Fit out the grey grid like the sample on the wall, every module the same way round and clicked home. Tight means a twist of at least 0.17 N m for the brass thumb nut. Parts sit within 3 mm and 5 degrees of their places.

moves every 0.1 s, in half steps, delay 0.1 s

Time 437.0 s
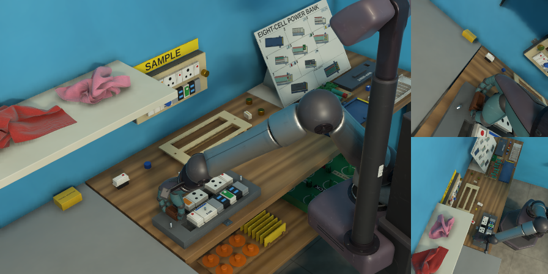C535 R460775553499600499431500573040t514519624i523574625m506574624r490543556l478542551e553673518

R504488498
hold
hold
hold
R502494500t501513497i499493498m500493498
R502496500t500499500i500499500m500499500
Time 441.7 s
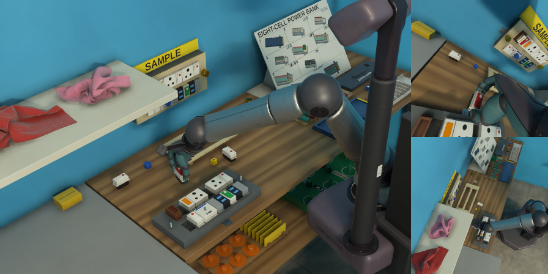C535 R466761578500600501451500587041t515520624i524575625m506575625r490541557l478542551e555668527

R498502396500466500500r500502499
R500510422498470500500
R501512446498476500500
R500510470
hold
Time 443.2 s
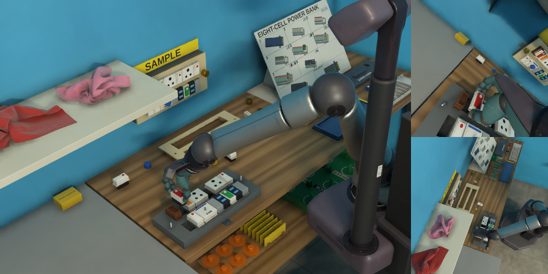C535 R465763558500600500432500573041t515520624i524575625m506575625r490543556l478542551e561665523

R502530500t503526494i499487498m500487497
R502528500
R502526500t502525493
R502524500
R502522500
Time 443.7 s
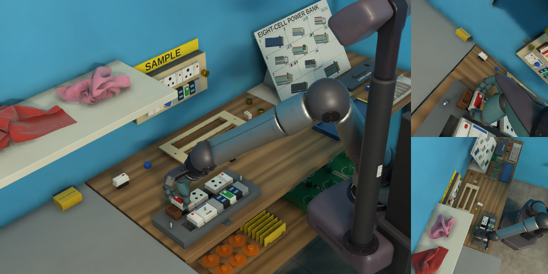C535 R465769558501600500432501574040t516521624i524575625m507575625r490543556l478542551e558668522

R502520502
R502520502
R502524500
R502526500
R502530500
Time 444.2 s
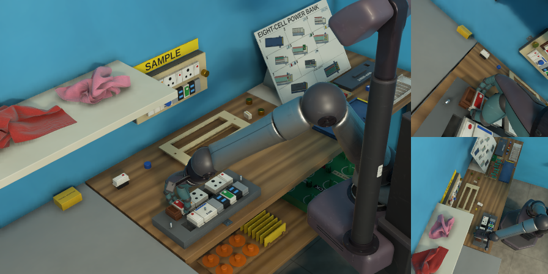C535 R465773558501600500432501574040t515520624i524575625m507575625r490543556l478542551e556670521

R502534500
R502538500
hold
hold
R504520500
R504510500
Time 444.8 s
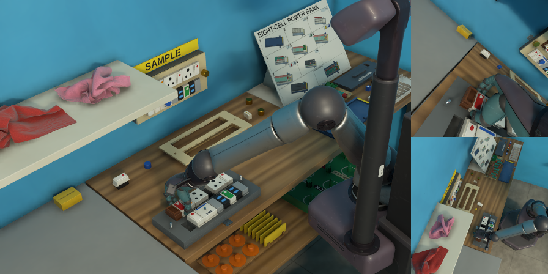C535 R465775558499600501432499574040t515518624i523572625m506573623r490543556l478542551e554671519

R504500500
R504492500
R504490500
hold
hold
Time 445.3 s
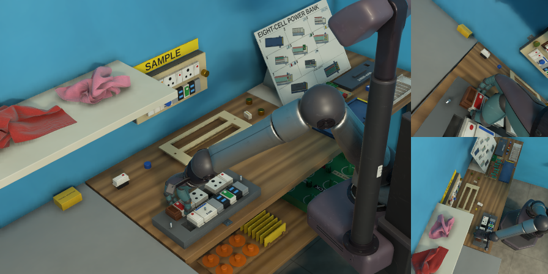C535 R465775558501600500433500574040t515519624i524573625m507574625r490543556l478542551e555671520

R502496502t501520496i499491498m499491497
R500498502t500507499i500497499m500497499
Rt500499500i500501500m500501500
R502492502t500497500i500503500m500503500
R502470502t500496500i500505500m500505500
R500448502500494500500t500500499i500502500m500502500
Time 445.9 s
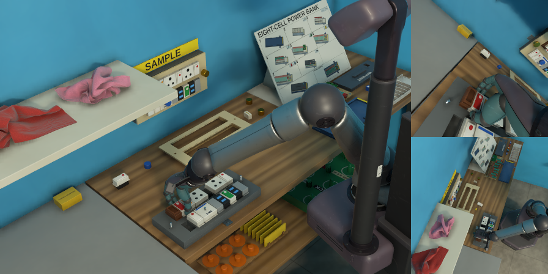C535 R465774558501600500432501574045t515516624i524576625m507576625r490543556l478542551e555670520

R491444511506466494500t500494500i500506500m500506500r500499502l500499501
R481456521513434489500t500495500r500498504l501498503
R472474530521410487500r500499503l501497504
R470486532526400491500t500499500r500499506l500499505
R470494532526402495500
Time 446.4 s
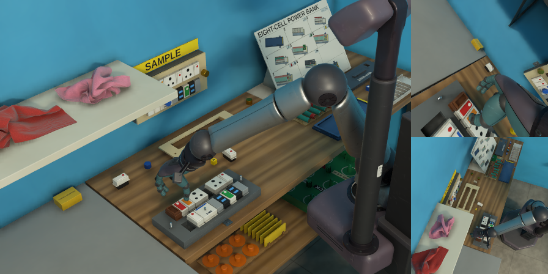C535 R462765561505600508413501549057t515510624i524582625m507583625r490541559l479540554e558664532

R470496534524408501500l501499503
R466496536522414507500r500500502l501499502e493502627
R462498540519420511500r500500502l500500502e493514637
R454500543515426517500r500500502e492530653
R447498549509434522500e493550673
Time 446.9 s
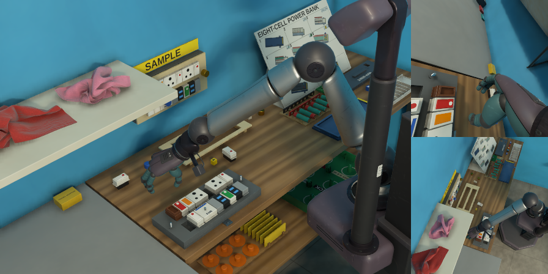C535 R453764570490596527403497475058t515510624i524583625m507583625r490541565l479539559e556663559

R435498556503438526500e494578691
R418496569500438530500e491622711
R400492583496442530500e483660701
R389490596493456526500
R391498596497474514500
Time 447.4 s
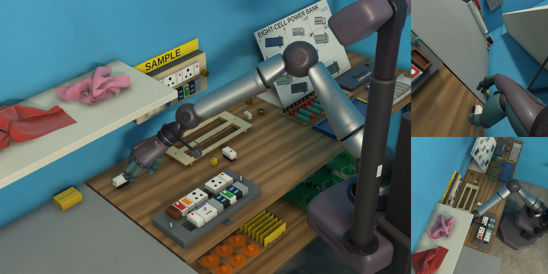C535 R434763584461590518427482434058t515510624i524583625m507583625r490541566l478539559e554682599

R408514575510496493500
R432526548521510477500
R461530518525516473500
R484528503521514477500
R498518498
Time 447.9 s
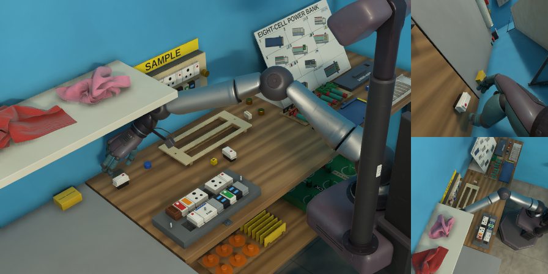C535 R417768597469591526427495432058t515510624i524583625m507583625r490541566l478539559e538700599

hold
hold
hold
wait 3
R504498498
hold
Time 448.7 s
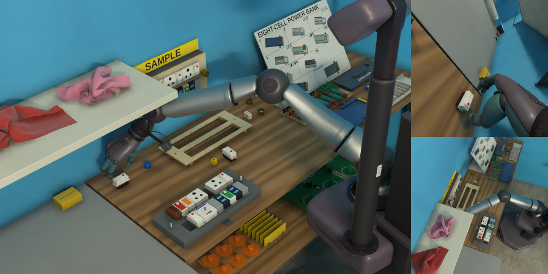C535 R417769597473591530425500434058t515510624i524583625m507583625r490541566l478539559e535700595

hold
R502498498
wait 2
R504506498500502500500
R504516496
R504526496
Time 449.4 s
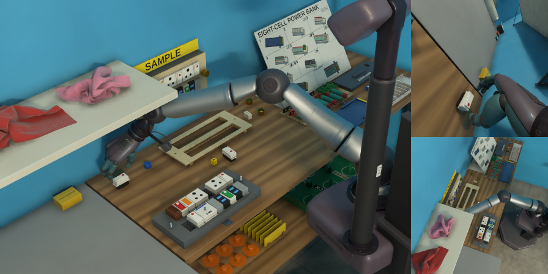C535 R417770597473591530425500434058t515510624i524583625m507583625r490541566l478539559e535700594

R504530498
R502528498
R502520500t500501500i500499500
R502514500t500506500i500497500m500498500r500500499
R504508500t500505500i500495500m500496500r500499500
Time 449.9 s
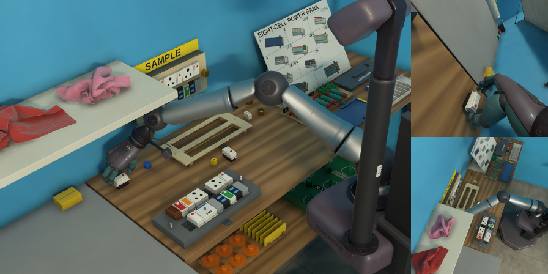C535 R417775597473591531425500434058t515510624i524583625m507583625r490541566l478539559e534702595

R504504500t500512500i500488500m500488500
R502502500t500502500i500496500m500495500r500500501
Rt500505500i500498500r500501500
Rt501510498i499497499m500499499r500500497l501500497
Rt501515498i499495499m499496499
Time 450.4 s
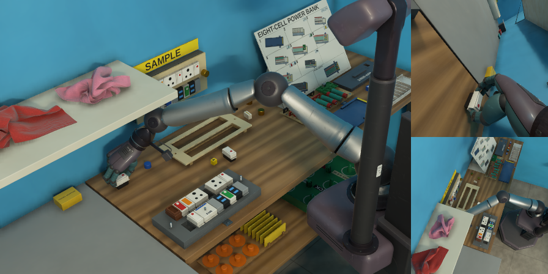C535 R417777597473591531425500434044t515517624i524575625m507576625r490540566l478539559e534703595

Rt502513498i499494499r500500497
Rt501513498i499491499m500493499r500500497l501501498
R504494498r500500497l501501498
R504472498498500502500r500500497l500500498
R508444500496496504500t501514497r500500497l500500498
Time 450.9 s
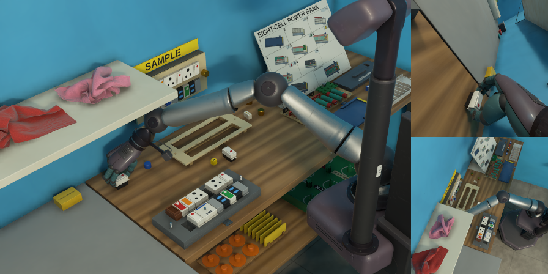C535 R417777597473591531425500434041t515520624i523575625m506575625r491540561l479540555e534703595

R534422494489478513500
R567418486483458517500r499501498l500501498
R607438476483438515500
R630460467488426509500
R644480456494422504500r500501499l500501499
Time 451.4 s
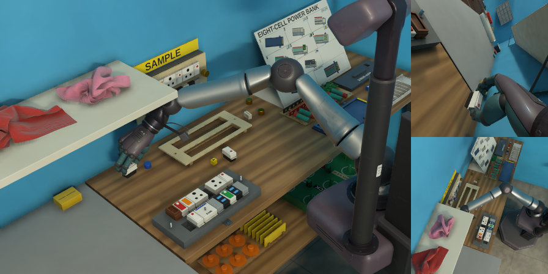C535 R429763593460591514445488418041t515520624i523575625m507575625r490541558l479541552e546698607

R648490450498422502500
R643494438500426500500
R636498425502432498500r500501499
R621498405506442498500
R608498388508454498500
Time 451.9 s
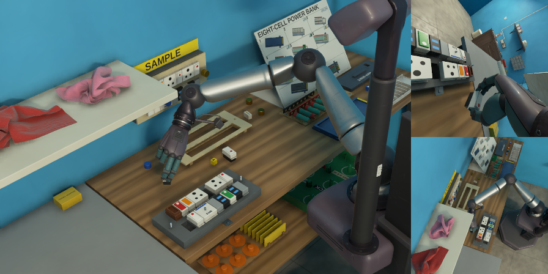C535 R457761582457590492492487401041t515520624i523575625m507575625r490542557l478542551e564698619

R589498371510466497500
R573498362512472499500
R553500359514464501500
R535498366514450503500
R505498406510436501500
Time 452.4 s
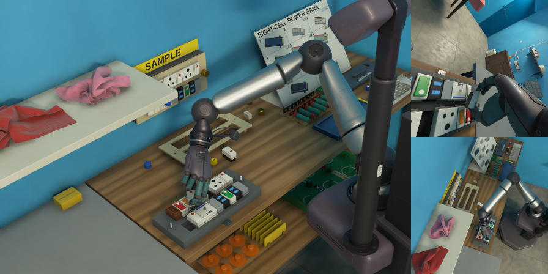C535 R476761551461591487525497403041t515520624i523575625m507575625r490542556l478542551e566690615

R481498449504428502500
R471504486500434500500
R474510497500448500500
R486508499500470500500
R496504498
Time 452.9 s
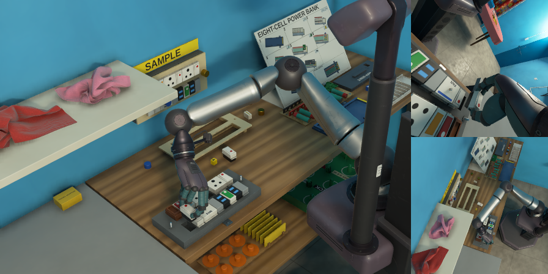C535 R473762542469591473566500425041t515520624i523575625m507575625r490542556l478542551e549698608

hold
hold
hold
R500502502t501516497m499492498r500501500
R500506504500502498500t502519496i500490498m499491497
R500512504
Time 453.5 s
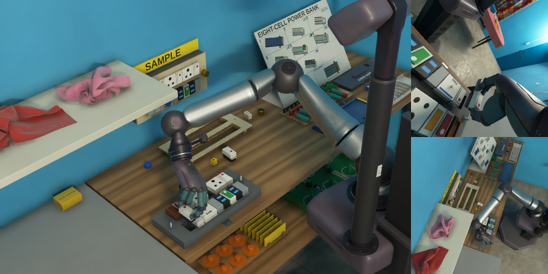C535 R472763542470591472568500427040t515520624i523575625m506575625r490543556l478542551e546700607

R502516502
R502520500t502520496i499490498
R504524498
R502524498
R502524500
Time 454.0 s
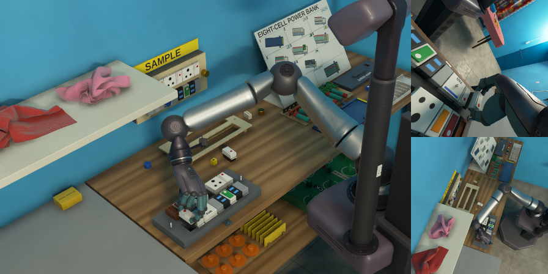C535 R472768542471592472567499426040t515520624i524574625m506575625r490543556l478542551e545702608

R502522500
R504520500
R504516500
R502512500
R502512500
